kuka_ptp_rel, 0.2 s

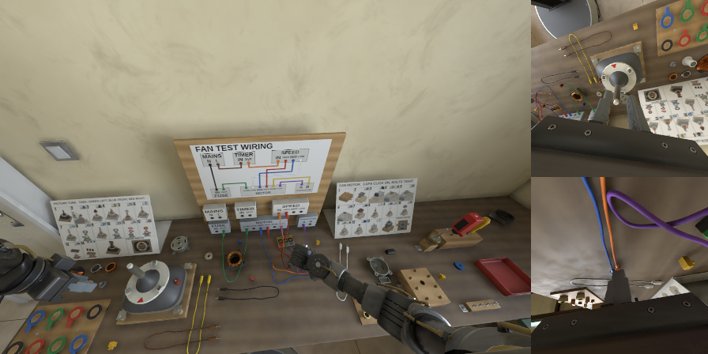R joints 18 19 -52 80 -6 -100 135, 428 -278 35, 6 -57 -82, 99 11 0, 0. L joints 110 89 -114 138 -76 -7 110, 326 449 352, 17 -10 -98, 47 88 -1, 28. Torso joints 921. Base. Camera 134 -6 864, 74 -6 -67, -7 -100 0

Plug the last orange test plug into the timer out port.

R: PTP_REL {A1 0.18, A2 -0.19, A3 -0.22, A4 -0.73, A5 0.07, A6 0.33, A7 0.09}
R: GRIP(17.0)
L: PTP_REL {A1 -0.03, A2 -0.05, A3 -0.03, A4 -0.10, A5 0.05, A6 0.01, A7 -0.06}
